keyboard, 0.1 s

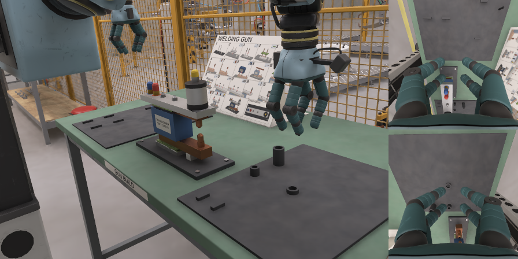R 171 215 605, 0 100 0, -82 0 -57, 26, tips 19 -21 131, 19 21 131, -19 21 131, -19 -21 131. L -220 114 1162, 0 100 0, 82 0 58, 30, tips 19 23 131, 19 -23 131, -19 -23 131, -19 23 131. Base. Camera 381, -3 33 94, 100 9 0

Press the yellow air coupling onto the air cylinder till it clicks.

-
